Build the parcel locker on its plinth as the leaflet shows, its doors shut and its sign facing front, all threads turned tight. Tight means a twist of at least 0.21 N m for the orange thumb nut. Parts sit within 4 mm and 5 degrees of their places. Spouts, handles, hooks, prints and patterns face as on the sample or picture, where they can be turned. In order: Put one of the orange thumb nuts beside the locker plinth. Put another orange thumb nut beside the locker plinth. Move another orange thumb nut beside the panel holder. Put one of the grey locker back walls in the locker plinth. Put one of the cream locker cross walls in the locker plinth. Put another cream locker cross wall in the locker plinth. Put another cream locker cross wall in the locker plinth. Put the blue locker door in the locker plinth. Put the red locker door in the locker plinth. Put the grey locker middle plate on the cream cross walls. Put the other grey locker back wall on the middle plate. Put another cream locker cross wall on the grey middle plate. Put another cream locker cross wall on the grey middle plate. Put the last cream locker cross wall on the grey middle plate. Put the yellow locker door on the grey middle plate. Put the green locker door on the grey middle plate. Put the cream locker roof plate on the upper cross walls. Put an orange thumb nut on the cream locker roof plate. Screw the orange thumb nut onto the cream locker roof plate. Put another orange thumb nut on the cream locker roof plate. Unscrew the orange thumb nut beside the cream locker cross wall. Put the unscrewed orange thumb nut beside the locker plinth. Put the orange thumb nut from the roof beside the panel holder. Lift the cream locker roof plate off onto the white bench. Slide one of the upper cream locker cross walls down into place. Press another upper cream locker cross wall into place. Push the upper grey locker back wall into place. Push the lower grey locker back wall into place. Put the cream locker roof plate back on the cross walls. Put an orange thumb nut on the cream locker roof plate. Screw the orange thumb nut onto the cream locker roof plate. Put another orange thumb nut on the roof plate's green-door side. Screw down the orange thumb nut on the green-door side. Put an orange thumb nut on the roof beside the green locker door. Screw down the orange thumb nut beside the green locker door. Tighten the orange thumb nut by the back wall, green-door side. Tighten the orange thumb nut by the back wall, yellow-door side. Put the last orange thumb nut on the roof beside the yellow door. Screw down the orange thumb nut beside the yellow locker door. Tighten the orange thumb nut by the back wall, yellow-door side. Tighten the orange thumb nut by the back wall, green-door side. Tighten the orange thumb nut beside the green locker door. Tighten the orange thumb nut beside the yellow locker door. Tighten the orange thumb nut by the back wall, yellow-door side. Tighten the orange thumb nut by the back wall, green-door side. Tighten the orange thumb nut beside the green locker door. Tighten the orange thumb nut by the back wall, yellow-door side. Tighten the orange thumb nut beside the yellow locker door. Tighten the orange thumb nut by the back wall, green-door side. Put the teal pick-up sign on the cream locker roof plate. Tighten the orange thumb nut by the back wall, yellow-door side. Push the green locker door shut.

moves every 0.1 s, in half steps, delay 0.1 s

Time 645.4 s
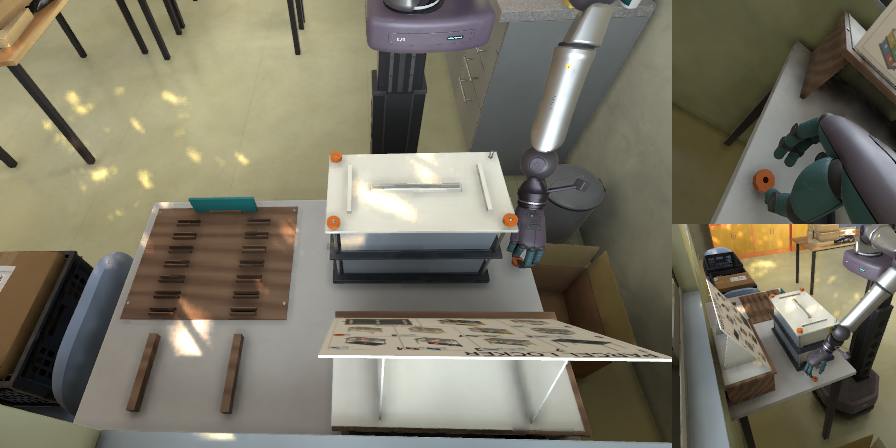C556 R607722373500600501488501401033t515523624i524571625m506570625r490540566l478539560e621598448

hold
hold
hold
hold
R500510500498500500500
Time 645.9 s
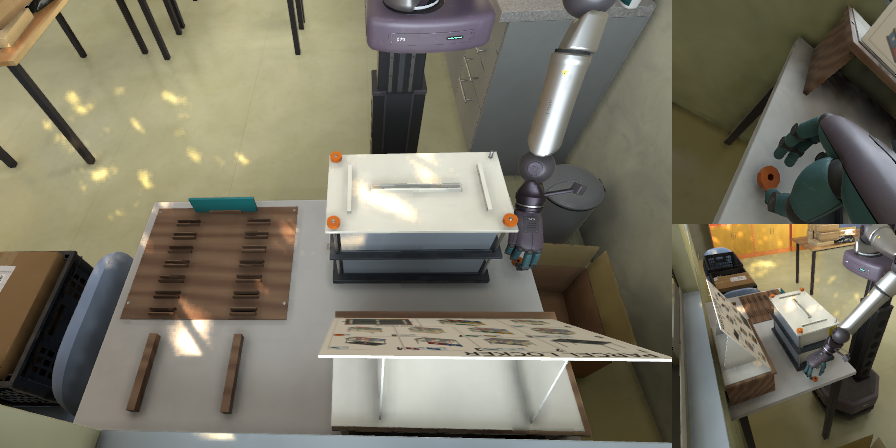C556 R607724373500600501488501401033t515523624i524571625m506570625r490540566l478539560e621599449

R502522498
R502532498
R500530500
R498522502
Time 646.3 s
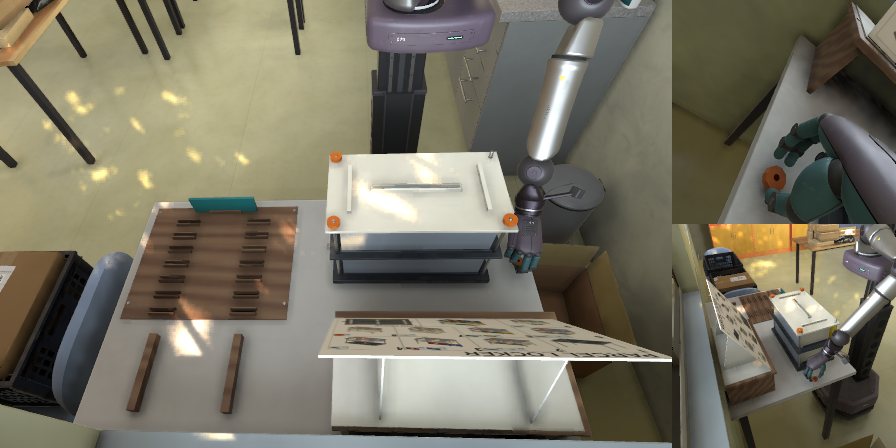C556 R607728372500600500488500401033t515523624i524571625m506570625r490540566l478539560e620605450

hold
hold
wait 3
Rt500505500i500496500m500495500
hold
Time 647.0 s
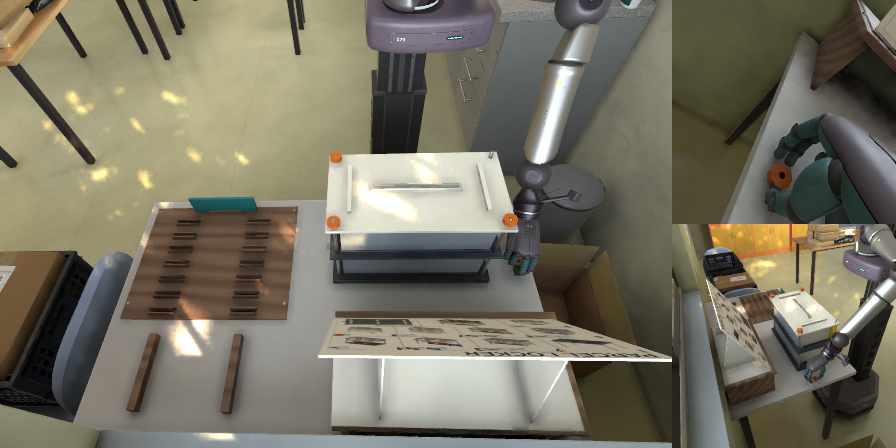C556 R607730372500600500488500401033t515523624i524571625m506570625r490540566l478539560e620606450

Ri500496500m500495500
Rt500504500i500495500m500495500
Rt500499500m501500500
Ri500495500m500501500
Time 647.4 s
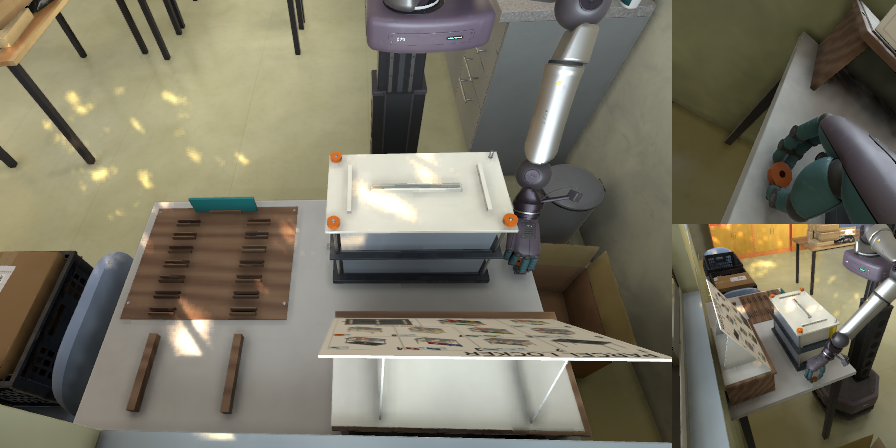C556 R607729372500600500488500401023t515527625i524565625m506565626r490540566l478539560e620606450

Rt501504499i499499500m500498499
Rt501512497i499498499m499494498r500500498l501500498
R498494502t502513497i499498499r500500497
R498472502t501510498l501501497
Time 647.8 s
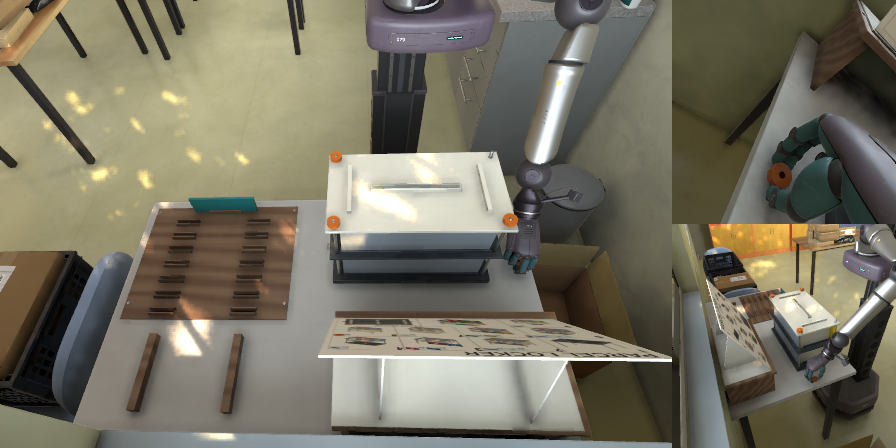C556 R607730372500600500488500401022t515528624i524564625m506564625r490540565l479539559e620606450

R500444502500498498500t501510498i499495498r500500497l501500497
R506412508500484498500t500511497i499494498m500494498r500500497l501500497
R510390514500464500500l500500498e502380478
R516376524500440500500r500500497l500500498
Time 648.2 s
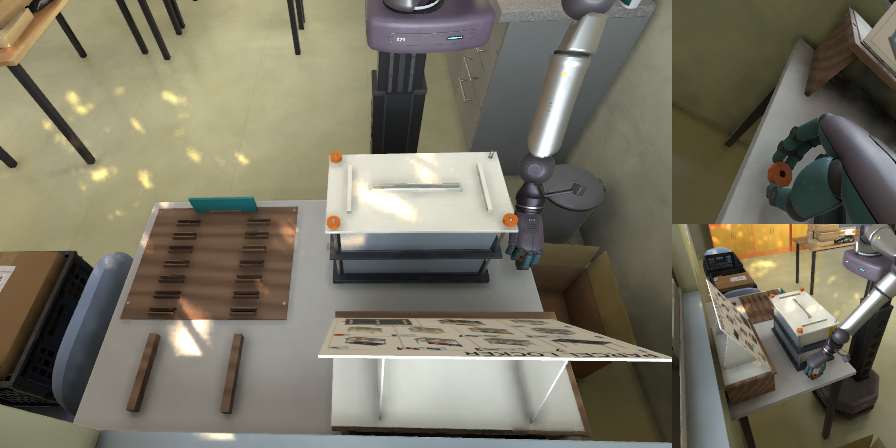C556 R608720373500600500492500400021t515528624i524564625m506564625r490540561l479539555e621593448

R517372532500420500500t501512497m500493498l500500498
R511372540500406500500t501514496i499493498r500501497l500501498e459358453
R499372546500400500500t501515496i499492498m500492497l500501498e449362457
R483374550502396500500t501516496r500501498e441374459
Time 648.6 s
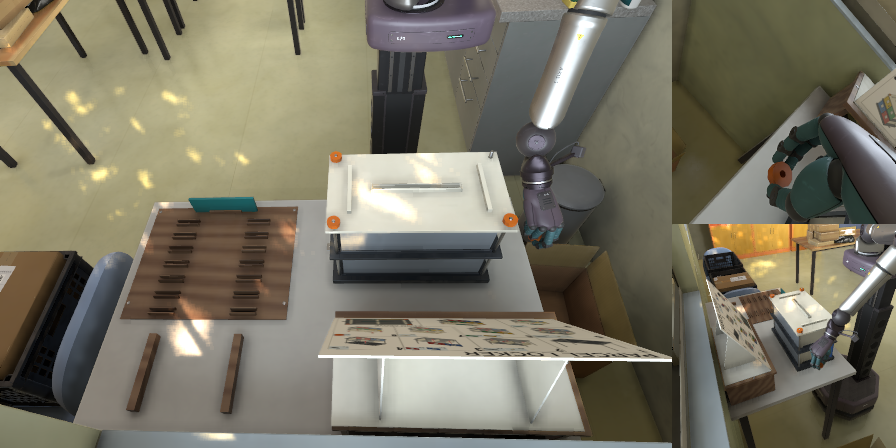C556 R610699377500600499537499407021t515529624i524564625m506564625r490541558l479540553e616569442

R471378553502392500500m500491497r500501498l500501499e437386463
R457384557502392500500l500501499e437402469
R449388561502390500500e442414479
R441392567502392500500t501516495r499502499l500501499e448426489
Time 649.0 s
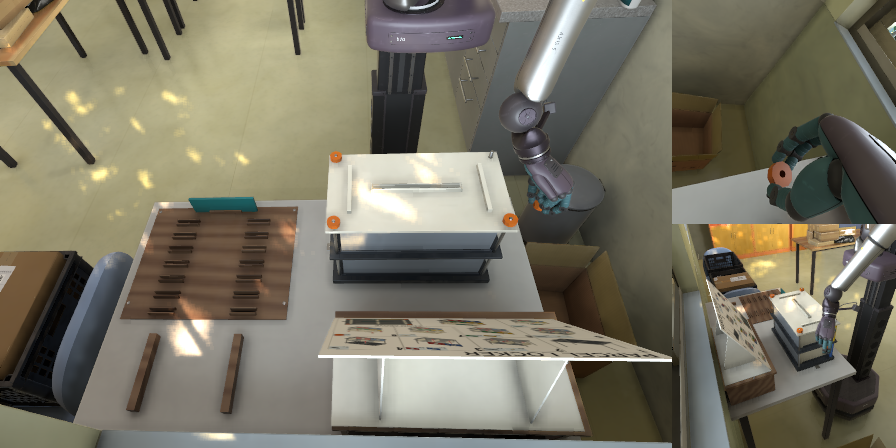C556 R606679386500600499584500446020t515529624i524564625m506564625r490542556l478541551e606551437

R437396569502390500500e456436497
R431404573502392500500e464446503
R427416575502392500500
R420442581502394502500
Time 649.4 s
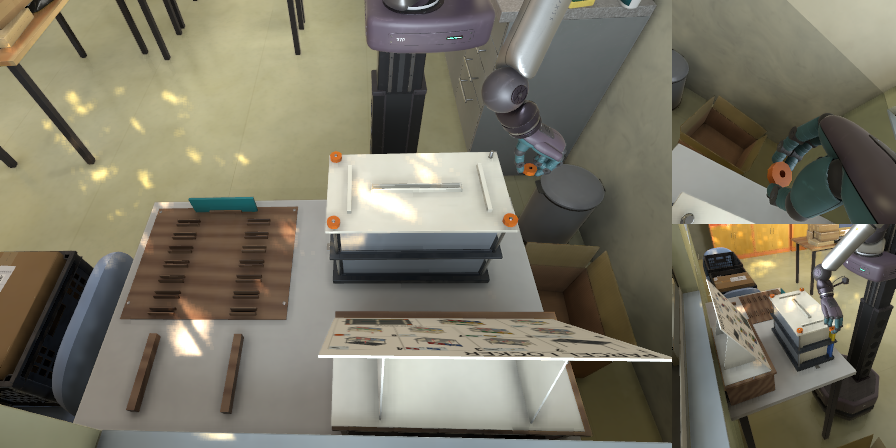C556 R597663396500600499600500498020t515529624i524564625m506564626r489543556l478542550e601543437

R423470579502400502500
R437504563502424502500
R459524541502450500500
R478528520502474500500
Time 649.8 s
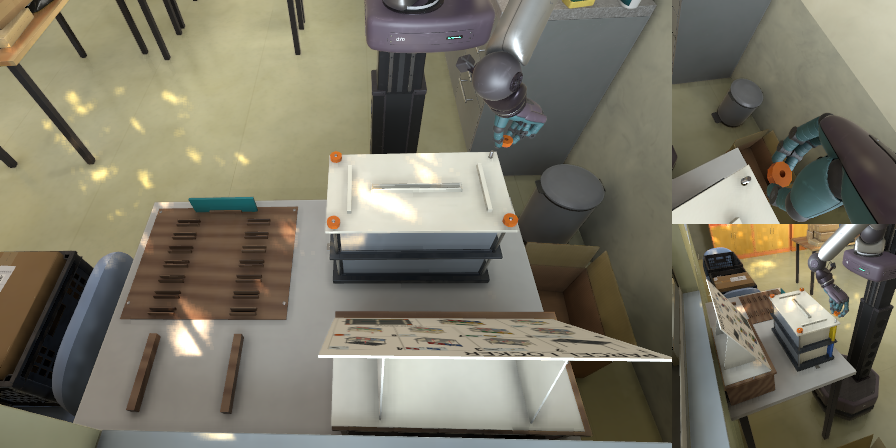C556 R586656409500600499585500552020t515529624i524564625m506564626r489543556l478542550e598539438

hold
hold
hold
hold
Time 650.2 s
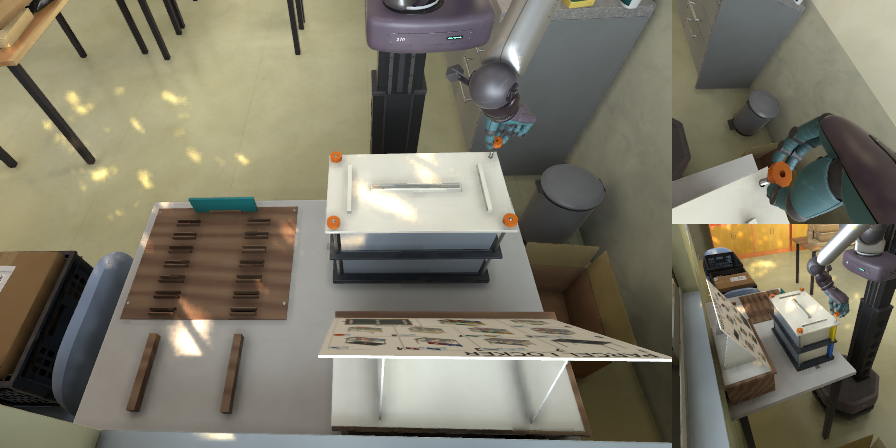C556 R583660411500600500579500562020t515529624i524564625m506564626r489543556l478542550e599542435

hold
hold
R498500500
hold
Rt500516496m500491496
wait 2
